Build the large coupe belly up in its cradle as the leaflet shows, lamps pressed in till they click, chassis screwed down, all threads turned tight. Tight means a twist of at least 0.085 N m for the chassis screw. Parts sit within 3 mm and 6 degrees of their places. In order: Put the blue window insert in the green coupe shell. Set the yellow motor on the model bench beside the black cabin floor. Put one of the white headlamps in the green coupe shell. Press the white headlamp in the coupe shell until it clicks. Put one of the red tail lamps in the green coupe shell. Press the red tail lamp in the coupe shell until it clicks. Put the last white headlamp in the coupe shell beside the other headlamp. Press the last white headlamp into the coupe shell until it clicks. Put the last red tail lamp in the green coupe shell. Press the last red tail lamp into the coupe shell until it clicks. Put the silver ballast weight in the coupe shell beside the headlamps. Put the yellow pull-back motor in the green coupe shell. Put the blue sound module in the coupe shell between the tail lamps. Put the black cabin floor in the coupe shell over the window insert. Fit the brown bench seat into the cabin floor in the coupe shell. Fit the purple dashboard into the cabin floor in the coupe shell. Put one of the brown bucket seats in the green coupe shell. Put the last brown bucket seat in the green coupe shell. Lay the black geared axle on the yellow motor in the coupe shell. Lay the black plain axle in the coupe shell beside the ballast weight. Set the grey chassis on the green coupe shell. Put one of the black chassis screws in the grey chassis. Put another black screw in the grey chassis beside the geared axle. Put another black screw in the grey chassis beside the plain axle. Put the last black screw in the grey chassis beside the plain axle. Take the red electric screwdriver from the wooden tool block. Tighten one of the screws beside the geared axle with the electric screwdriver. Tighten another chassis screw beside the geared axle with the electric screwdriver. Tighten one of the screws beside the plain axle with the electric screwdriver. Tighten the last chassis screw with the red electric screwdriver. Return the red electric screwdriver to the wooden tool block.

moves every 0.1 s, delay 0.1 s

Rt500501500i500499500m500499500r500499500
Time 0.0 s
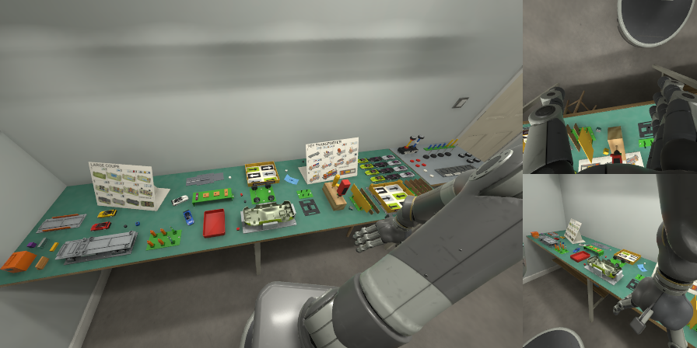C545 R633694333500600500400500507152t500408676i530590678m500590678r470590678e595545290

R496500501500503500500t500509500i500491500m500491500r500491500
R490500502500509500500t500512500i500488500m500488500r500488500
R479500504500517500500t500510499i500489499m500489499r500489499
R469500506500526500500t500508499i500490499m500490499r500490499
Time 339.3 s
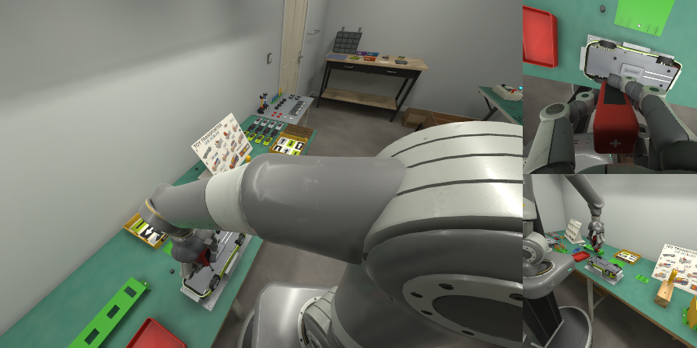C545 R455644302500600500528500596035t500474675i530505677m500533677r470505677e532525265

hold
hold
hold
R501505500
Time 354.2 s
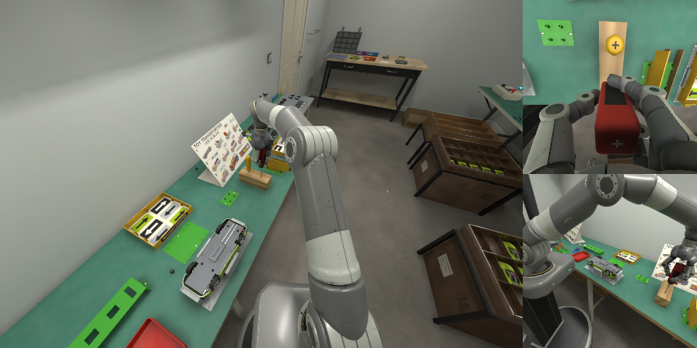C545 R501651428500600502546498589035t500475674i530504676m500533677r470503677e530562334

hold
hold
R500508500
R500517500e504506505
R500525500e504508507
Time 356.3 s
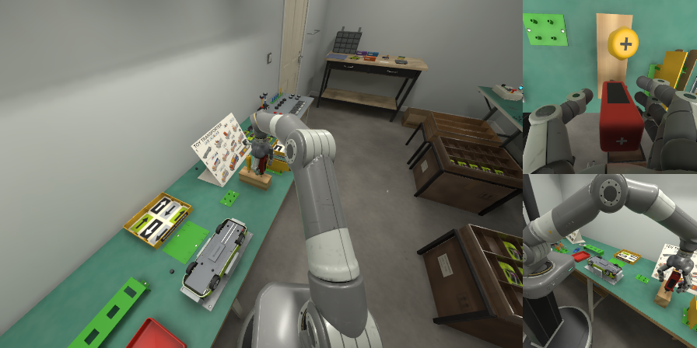C545 R501664428500600502546498589072t500458675i530549676m500553678r470550676e531566337

Rm500492500
Ri500497501m500493501
R500494500m500493501r500499501
R500487500m500495500
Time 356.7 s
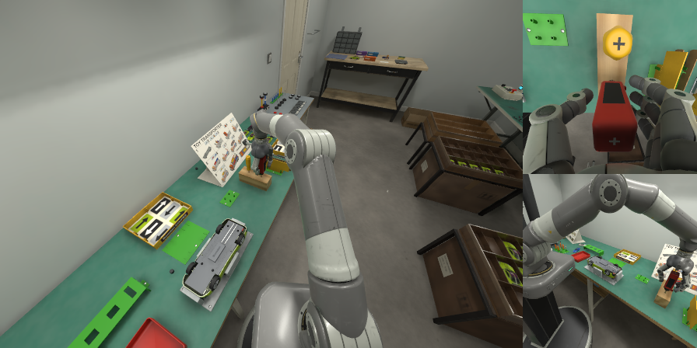C545 R501664428500600502546498589062t500458675i530540678m500544678r470540678e531566337

R500475500
R501465500
R501457500m500499500
R500455498
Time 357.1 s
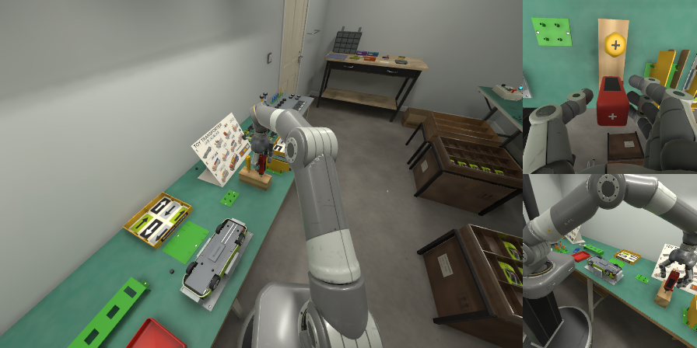C545 R501651428500600503546498589059t500458675i530540678m500540678r470540678e530562334

R501457493
R503461485
R506468474
R508475465
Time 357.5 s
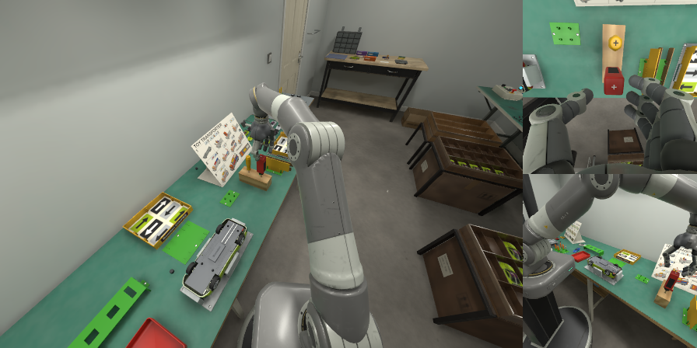C545 R502633423500600503546498589058t500458675i530540678m500540678r470540678e532552326

R507484468
R506491478
R503497489
hold
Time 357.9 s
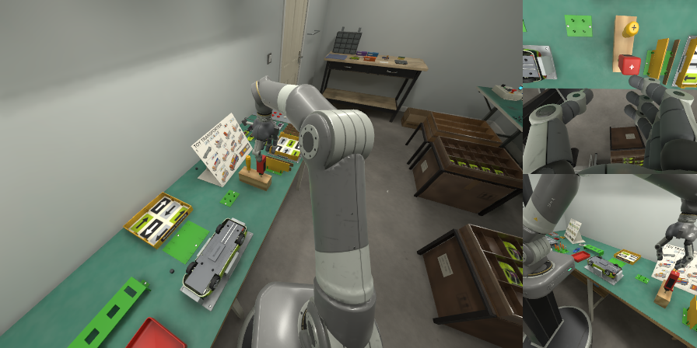C545 R505627412500600503546498589058t500458675i530540678m500540678r470540678e534544316

hold
hold
hold
hold
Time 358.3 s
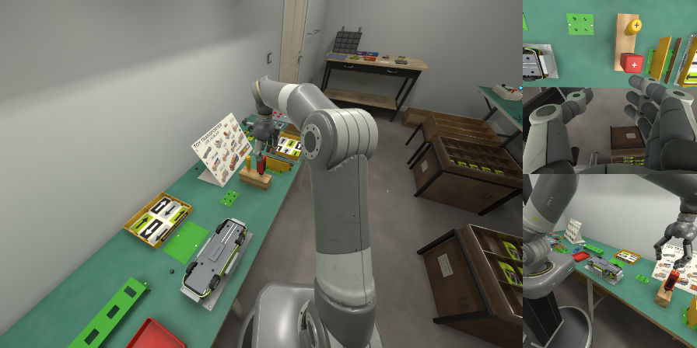C545 R505627411500600502546498589058t500458675i530540678m500540678r470540678e534544316

hold
hold
hold
hold
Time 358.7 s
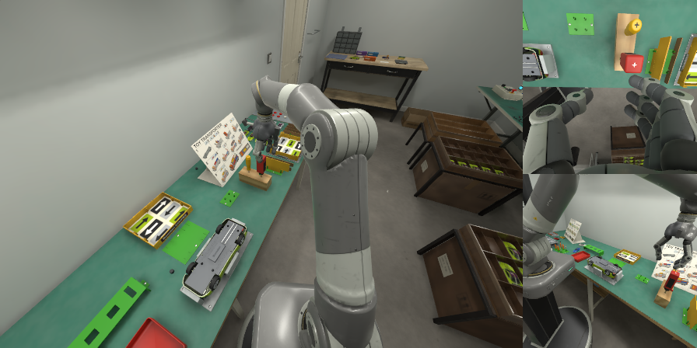C545 R505627411500600502546498589058t500458675i530540678m500540678r470540678e534544316

hold
hold
hold
hold
